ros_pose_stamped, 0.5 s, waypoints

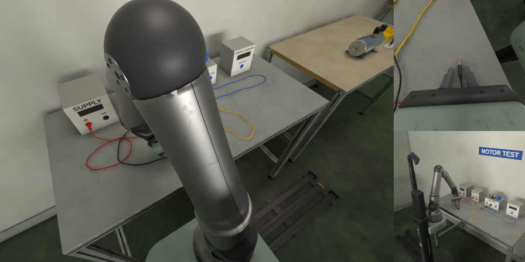R 366 -30 891, -15 -45 -88, -95 31 0, 28. Base. Camera -3 110 1474, 54 -33 -78, -52 -85 0
pose: {position: {x: 0.3663, y: -0.0296, z: 0.8906}, orientation: {x: 0.569, y: -0.786, z: 0.142, w: 0.196}}
gripper: {position: 0.0278}
base: {forward: 0.0000, left: 0.0000, turn_left: 0.000}

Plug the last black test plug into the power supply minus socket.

pose: {position: {x: 0.3650, y: -0.0296, z: 0.8668}, orientation: {x: 0.572, y: -0.784, z: 0.143, w: 0.195}}
gripper: {position: 0.0000}
